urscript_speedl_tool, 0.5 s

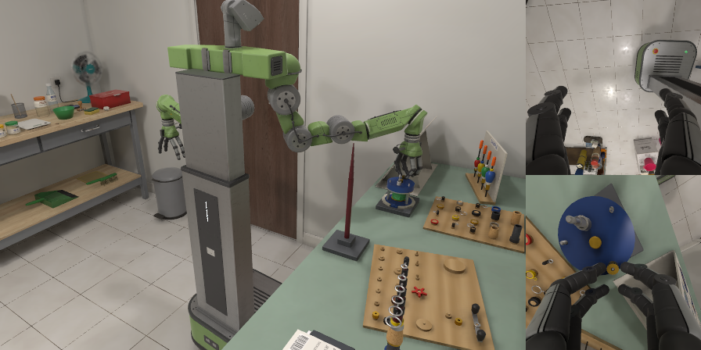R 594 692 1504, 0 100 0, -45 0 89, 20, tips 18 -18 146, 18 18 146, -18 15 145, -18 -14 145. L -478 696 1834, 0 100 0, 77 0 -63, 126, tips 18 74 147, 18 -74 147, -18 -74 147, -18 74 147. Base. Camera 820, -1 41 91, 100 3 0

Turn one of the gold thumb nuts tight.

speedl(in_tool([0.019, 0.032, 0.000, 0.00, 0.01, -2.17]), a=5) # right
rq_move(216) # right
set_thumb([0.000, 0.000, 0.000]) # right
set_index([0.000, 0.000, 0.000]) # right
set_middle([0.000, 0.002, 0.001]) # right
set_ring([0.000, -0.002, 0.001]) # right
speedl(in_tool([0.000, 0.000, 0.000, 0.00, 0.00, 0.00]), a=5) # left
rq_move(0) # left
set_thumb([0.000, 0.000, 0.000]) # left
set_index([0.000, 0.000, 0.000]) # left
set_middle([0.000, 0.000, 0.000]) # left
set_ring([0.000, 0.000, 0.000]) # left
set_base([0.000, 0.000, 0.000])
